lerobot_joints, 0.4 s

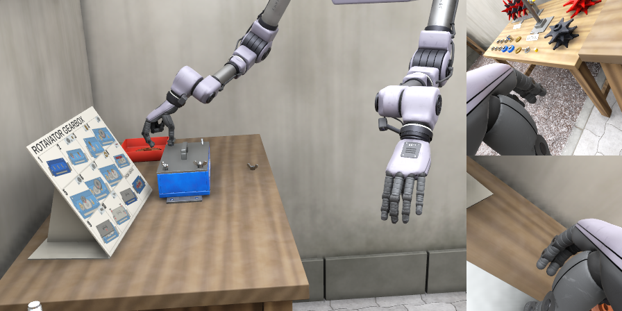R joints -13 36 86 0 -58 73, 369 -586 922, 0 0 -100, 51 -86 0, 42, tips 15 17 125, 23 74 125, 5 74 125, -11 40 66, -27 38 59. L joints 19 -3 70 -4 -53 1, 596 244 929, 0 0 -100, -100 0 0, 96, tips 15 12 123, 26 -105 124, 5 -106 125, -16 -106 122, -40 -102 103. Torso joints 648. Base. Camera 1641 519 1369, -80 -52 -29, -53 85 -5
{"right_j1.pos": -13.2, "right_j2.pos": 35.8, "right_j3.pos": 86.3, "right_j4.pos": -0.4, "right_j5.pos": -57.6, "right_j6.pos": 72.8, "right_grip.pos": 44, "right_thumb_x.pos": 15.0, "right_thumb_y.pos": 16.6, "right_thumb_z.pos": 124.6, "right_index_x.pos": 22.9, "right_index_y.pos": 73.6, "right_index_z.pos": 125.3, "right_middle_x.pos": 5.0, "right_middle_y.pos": 74.3, "right_middle_z.pos": 125.4, "right_ring_x.pos": -11.3, "right_ring_y.pos": 40.0, "right_ring_z.pos": 65.7, "right_little_x.pos": -27.0, "right_little_y.pos": 37.5, "right_little_z.pos": 59.2, "left_j1.pos": 19.1, "left_j2.pos": -3.3, "left_j3.pos": 70.4, "left_j4.pos": -4.0, "left_j5.pos": -52.6, "left_j6.pos": 1.4, "left_grip.pos": 100, "left_thumb_x.pos": 15.0, "left_thumb_y.pos": 12.0, "left_thumb_z.pos": 123.1, "left_index_x.pos": 25.9, "left_index_y.pos": -105.4, "left_index_z.pos": 124.4, "left_middle_x.pos": 5.0, "left_middle_y.pos": -106.2, "left_middle_z.pos": 125.3, "left_ring_x.pos": -16.1, "left_ring_y.pos": -106.3, "left_ring_z.pos": 121.7, "left_little_x.pos": -39.7, "left_little_y.pos": -102.0, "left_little_z.pos": 103.2, "t1.pos": 647.6, "forward.pos": 0.0, "left.pos": 0.0, "turn_left.pos": 0.0}

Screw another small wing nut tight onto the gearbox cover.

{"right_j1.pos": -21.3, "right_j2.pos": 42.5, "right_j3.pos": 87.8, "right_j4.pos": 4.5, "right_j5.pos": -49.4, "right_j6.pos": 73.3, "right_grip.pos": 39, "right_thumb_x.pos": 14.9, "right_thumb_y.pos": 21.6, "right_thumb_z.pos": 124.7, "right_index_x.pos": 23.0, "right_index_y.pos": 73.3, "right_index_z.pos": 125.1, "right_middle_x.pos": 5.0, "right_middle_y.pos": 74.9, "right_middle_z.pos": 125.2, "right_ring_x.pos": -11.6, "right_ring_y.pos": 40.7, "right_ring_z.pos": 65.7, "right_little_x.pos": -27.1, "right_little_y.pos": 37.7, "right_little_z.pos": 59.1, "left_j1.pos": 19.1, "left_j2.pos": -3.3, "left_j3.pos": 70.6, "left_j4.pos": -3.9, "left_j5.pos": -52.6, "left_j6.pos": 1.3, "left_grip.pos": 100, "left_thumb_x.pos": 15.0, "left_thumb_y.pos": 11.9, "left_thumb_z.pos": 123.1, "left_index_x.pos": 25.9, "left_index_y.pos": -105.4, "left_index_z.pos": 124.4, "left_middle_x.pos": 5.0, "left_middle_y.pos": -106.2, "left_middle_z.pos": 125.3, "left_ring_x.pos": -16.1, "left_ring_y.pos": -106.3, "left_ring_z.pos": 121.7, "left_little_x.pos": -39.7, "left_little_y.pos": -102.0, "left_little_z.pos": 103.2, "t1.pos": 647.6, "forward.pos": -0.1, "left.pos": 0.0, "turn_left.pos": 0.0}
